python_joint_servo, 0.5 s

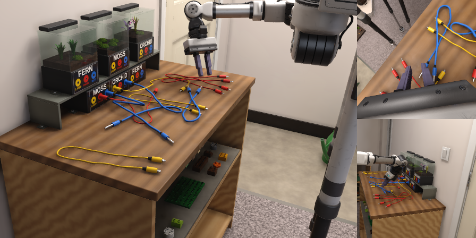R joints 80 93 -95 97 118 -101 -120, 603 -204 76, -39 34 -86, 67 75 -1, 25. Torso joints 603. Camera 166 1032 525, 35 -83 -44, -91 -42 5
arm.servo_j([1.400, 1.621, -1.654, 1.696, 2.068, -1.771, -2.092])
arm.gripper.move(0.025)
torso.move(0.603)

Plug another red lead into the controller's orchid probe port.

arm.servo_j([1.449, 1.723, -1.795, 1.745, 1.956, -1.804, -2.599])
torso.move(0.608)
